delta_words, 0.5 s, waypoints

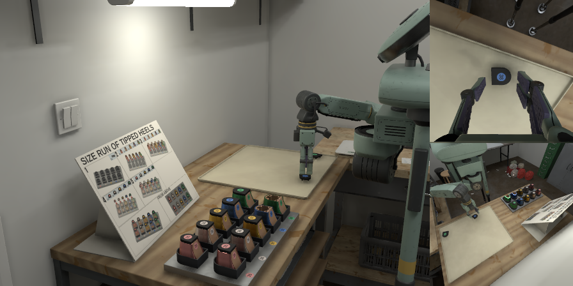R 323 546 1501, 0 100 0, -15 0 -99, 62. Base. Camera 1451, -1 29 96, 100 2 0

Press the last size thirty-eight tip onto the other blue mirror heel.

R down 24 close 11 B500500500
